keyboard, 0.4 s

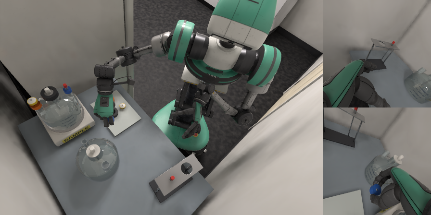R -131 738 373, 1 100 1, 0 1 -100, 23, tips 15 28 124, 24 66 125, 6 67 125, -10 41 57, -22 41 52. L 181 742 364, -82 48 -32, -40 -9 91, 96, tips 15 12 123, 21 -106 124, 4 -106 125, -13 -107 122, -28 -104 102. Base. Camera 893, 11 85 52, 99 -13 0

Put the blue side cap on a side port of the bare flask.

R> a57 r54 s77 e12 x15 ring -1 1 -1
